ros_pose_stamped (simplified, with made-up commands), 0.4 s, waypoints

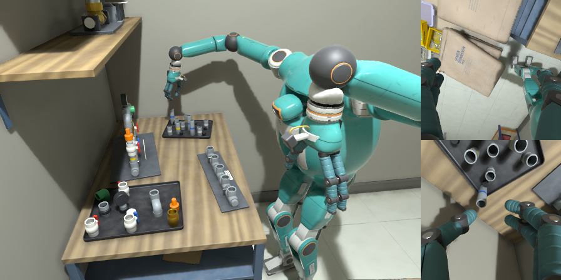R 436 -633 190, 11 -15 -98, 82 57 0, 37, tips 0 -28 145, 12 26 147, -12 26 147. L 428 467 377, 0 0 -100, 0 -100 0, 126, tips 0 75 145, 12 -74 147, -12 -74 147. Base. Camera 782 833 745, -31 -82 -49, -93 37 -3
right_pose: {position: {x: 0.4358, y: -0.6334, z: 0.1900}, orientation: {x: 0.464, y: 0.881, z: -0.042, w: 0.084}}
right_gripper: {position: 0.0374}
right_thumb: {thumb_x: 0.0000, thumb_y: -0.0280, thumb_z: 0.1453}
right_index: {index_x: 0.0115, index_y: 0.0265, index_z: 0.1466}
right_middle: {middle_x: -0.0115, middle_y: 0.0265, middle_z: 0.1466}
left_pose: {position: {x: 0.4275, y: 0.4672, z: 0.3775}, orientation: {x: 1.000, y: 0.001, z: 0.001, w: 0.002}}
left_gripper: {position: 0.1261}
left_thumb: {thumb_x: 0.0000, thumb_y: 0.0751, thumb_z: 0.1454}
left_index: {index_x: 0.0115, index_y: -0.0741, index_z: 0.1465}
left_middle: {middle_x: -0.0115, middle_y: -0.0741, middle_z: 0.1465}
base: {forward: 0.0000, left: 0.0000, turn_left: 0.000}

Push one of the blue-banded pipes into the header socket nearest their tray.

right_pose: {position: {x: 0.4401, y: -0.6840, z: 0.1368}, orientation: {x: 0.496, y: 0.862, z: -0.048, w: 0.091}}
right_gripper: {position: 0.0380}
right_thumb: {thumb_x: 0.0000, thumb_y: -0.0283, thumb_z: 0.1454}
right_index: {index_x: 0.0115, index_y: 0.0271, index_z: 0.1465}
right_middle: {middle_x: -0.0115, middle_y: 0.0271, middle_z: 0.1465}
left_pose: {position: {x: 0.4276, y: 0.4672, z: 0.3775}, orientation: {x: 1.000, y: 0.001, z: 0.001, w: 0.001}}
base: {forward: -0.0001, left: 0.0000, turn_left: 0.000}
